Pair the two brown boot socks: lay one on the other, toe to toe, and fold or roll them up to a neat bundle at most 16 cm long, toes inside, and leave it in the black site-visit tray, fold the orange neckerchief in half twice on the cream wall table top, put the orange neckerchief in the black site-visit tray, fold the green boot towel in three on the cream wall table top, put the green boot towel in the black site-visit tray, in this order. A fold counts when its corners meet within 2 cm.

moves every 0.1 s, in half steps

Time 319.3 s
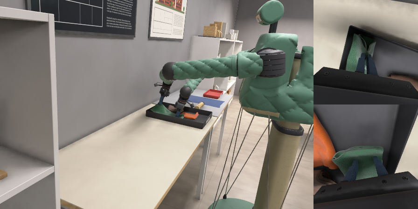C516 R550650688480598506472500404045e623556786 L516634714475590464527542587007e528549610

L506514519485508494500
L506516519486508496500
L506518519486508496500
L505518518486506496500
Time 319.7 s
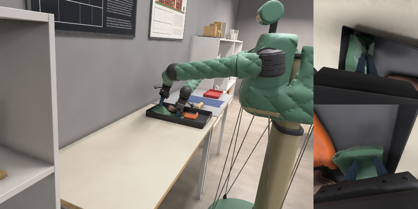C516 R550650688480598506472500404045e623556786 L517639719476587456533550580007e534551620

L505518518488506495500
L506512510491504496500
hold
L501496497500502500500
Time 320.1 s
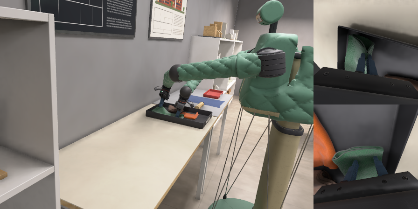C516 R550650688480598506472500404045e623556786 L517641721477585452536553577007e539554627

hold
hold
L503500505497500499500
L505502513496502500500
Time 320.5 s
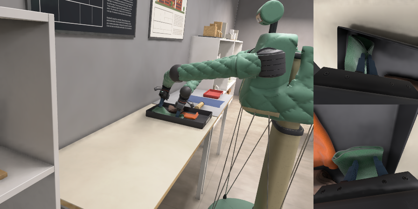C516 R550650688480598506472500404045e623556786 L517642722477584451536554576007e540554628

L507504517496502500500
L505504513495502498500
L506508510
L504510507497504499500
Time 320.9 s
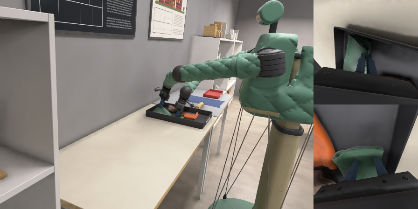C516 R550650688480598506472500404045e623556786 L518644726477583449538556574007e545555633

L501512506497504499500
L501510506
L502504503498502501500
L503500498
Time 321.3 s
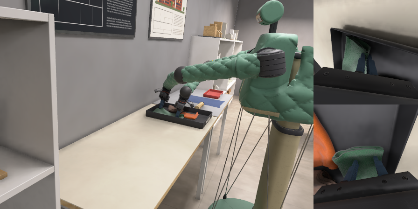C516 R550650688480598506472500404045e623556786 L518646727476582448539557572007e548557637

L503498496
hold
hold
L501496493
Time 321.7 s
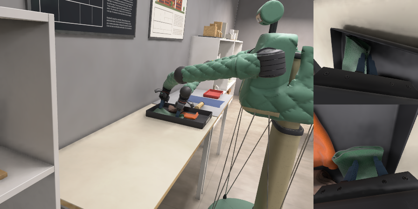C516 R550650688480598506472500404045e623556786 L518646727476582448539557572007e548557637

L499494487500498500500
L497494483
L496496484
hold
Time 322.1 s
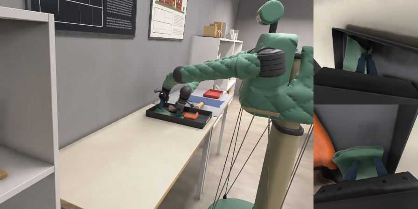C516 R550650688480598506472500404045e623556786 L517646725477582448538557573007e546557634

hold
L503496496
hold
L503496496500500500527
hold
